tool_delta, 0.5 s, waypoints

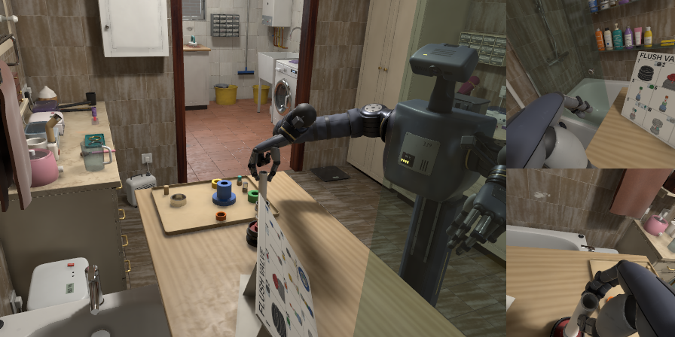R 51 500 1080, -5 95 -32, -99 -2 12, 18, tips 15 30 124, 23 64 125, 6 62 125, -10 42 56, -22 41 51. L 428 434 677, -48 88 -3, 37 23 90, 92, tips 15 7 124, 23 -100 126, 6 -100 125, -10 -40 66, -21 -40 60. Base. Camera 727, 2 40 92, 100 -4 0

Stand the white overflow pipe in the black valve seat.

R498500506500500500485t502519494i499491497m500490496r500500501l500500500 L500500500500500500501t500500500i500499500m500500500r500500500l500500500 B500500500
